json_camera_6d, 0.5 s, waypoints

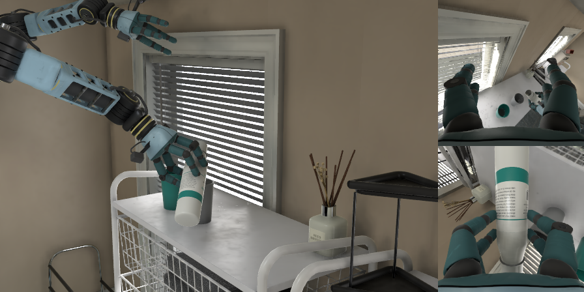R -62 62 1169, 72 69 7, -56 51 66, 43, tips 19 -28 130, 19 31 131, -19 33 131, -19 -30 131. L -144 -291 1382, 91 39 -12, -8 -13 -99, 112, tips 19 66 131, 19 -66 131, -19 -66 131, -19 66 131. Camera 1287, 0 -98 -20
{"right": {"position": [-0.062, 0.062, 1.169], "rotation": [-0.416, 0.512, -0.751, -0.556, 0.511, 0.656], "gripper": 0.043, "thumb": [0.019, -0.028, 0.130], "index": [0.019, 0.031, 0.131], "middle": [-0.019, 0.033, 0.131], "ring": [-0.019, -0.030, 0.131]}, "left": {"position": [-0.144, -0.291, 1.382], "rotation": [0.403, -0.911, 0.086, -0.078, -0.128, -0.989], "gripper": 0.112, "thumb": [0.019, 0.066, 0.131], "index": [0.019, -0.066, 0.131], "middle": [-0.019, -0.066, 0.131], "ring": [-0.019, 0.066, 0.131]}}

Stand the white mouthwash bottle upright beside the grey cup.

{"right": {"position": [-0.053, 0.057, 1.159], "rotation": [-0.384, 0.792, -0.475, -0.534, 0.230, 0.814], "gripper": 0.029, "thumb": [0.019, -0.012, 0.126], "index": [0.019, 0.005, 0.124], "middle": [-0.019, 0.005, 0.124], "ring": [-0.019, -0.004, 0.124]}, "left": {"position": [-0.144, -0.291, 1.382], "rotation": [0.403, -0.911, 0.086, -0.077, -0.128, -0.989], "gripper": 0.112, "thumb": [0.019, 0.066, 0.131], "index": [0.019, -0.066, 0.131], "middle": [-0.019, -0.066, 0.131], "ring": [-0.019, 0.066, 0.131]}}
